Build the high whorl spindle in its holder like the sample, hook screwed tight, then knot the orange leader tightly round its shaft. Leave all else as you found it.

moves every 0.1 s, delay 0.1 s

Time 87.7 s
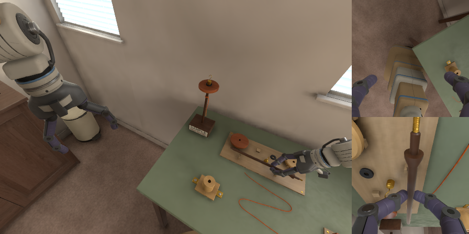C546 R595648326456586525447498415005t500489646i500511646e635545271 L446579310514599501580488559106t500562646i500439647e397502271 E488546

R485454494480521513500 L521508496491450480500t500499498e471535499
R483453493476525515500 L521508496487452478500t500502499i500500499
R481452492474526515500 L522508496484453477500t500490501i500515501
R478453492472526514500 L522508496482454476500t500499500i500498500
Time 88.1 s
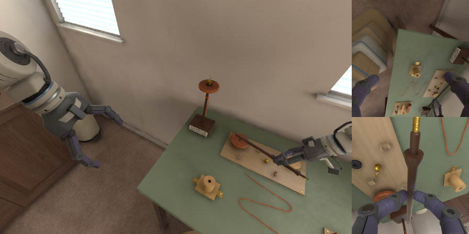C546 R589626324447583515426463444005t500489646i500511646e637542264 L458583309542590510507486599100t500561646i500444647e383519270 E488546

R473458493471525513500 L521508496479457476500
R467462494470525512500 L521509496475459475500t500504499
R463465494469524511500 L522509496473461474500i500496499
R461467494469523510500 L522508496472463474500e489536490
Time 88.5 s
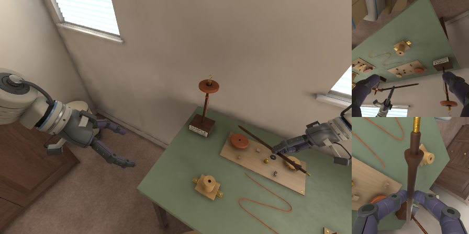C546 R577609321436577504423436496005t500489646i500511646e637540267 L469587308564575516448527581101t500560646i500442647e376536267 E488546

R459467494467522509500 L522509495468465473500
R459468494467521507500 L522509495466468472500
R458473494466521506500 L523509496464471471500
R457480493465521505500 L522509496463474470500
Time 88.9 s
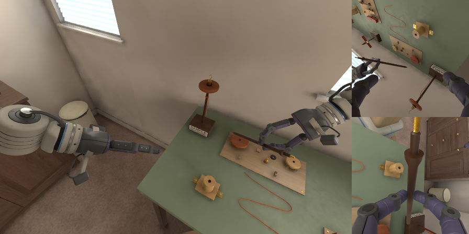C546 R559596318427568491438440551005t500489646i500511646e634538275 L479590307581555522441577524102t500560646i500441647e374553263 E488546

R456493491465519504500 L522509496462478471500
R454504489464518503500 L523510496459480470500e509542488
R457511489466516502500 L523510496459484470500e513541488
R462512490471513501500 L523510496459487469500e517543486
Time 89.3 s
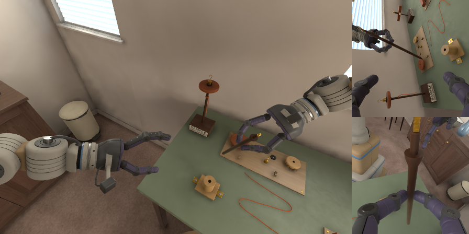C546 R540594314421557479459476588005t500489646i500511646e629540285 L490594306592530525482589458102t500560646i500441647e378571258 E488546

R473511493480509501500 L523509496458490469500e521542487
R486508496489506500500 L522509496457494470500
R494504497495503500500 L523509495457497470500
L521508496462499472500
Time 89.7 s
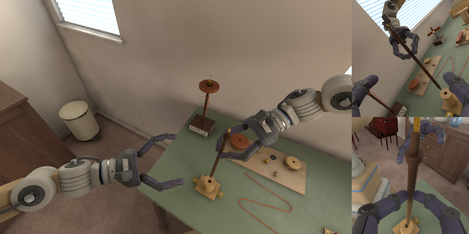C546 R530598312418550474470500595005t500489646i500511646e626543289 L500598305596503526522544413102t500560646i500441647e389588252 E488546

L515506497472499479500
L510504497481499486500
L504501498490500493500
hold
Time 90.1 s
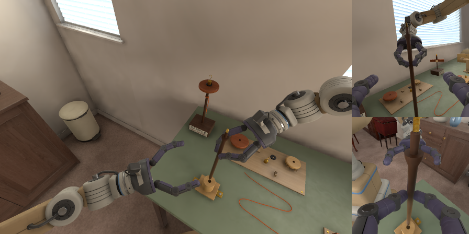C546 R530599312417550474470500595005t500489646i500511646e626543289 L506600304595487529530503405102t500560646i500441647e396596248 E488546

hold
hold
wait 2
R500499499 L499498498
L499497497
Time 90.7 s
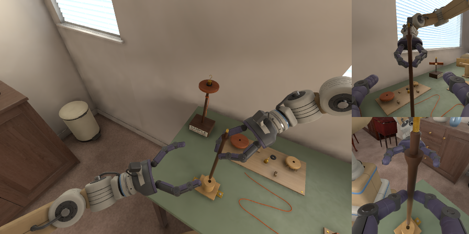C546 R530599312417550474470500595005t500489646i500511646e626543289 L506600305595486529530500404102t500560646i500441647e396596248 E488546

hold
hold
hold
R499500498
R500503498
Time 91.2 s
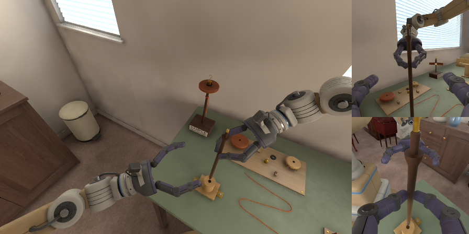C546 R530599312417550474470500595005t500489646i500511646e626543289 L506600304595486529530500404102t500560646i500441647e396596248 E488546

R500507498501500499500
R500511498
R499514498
R499516498
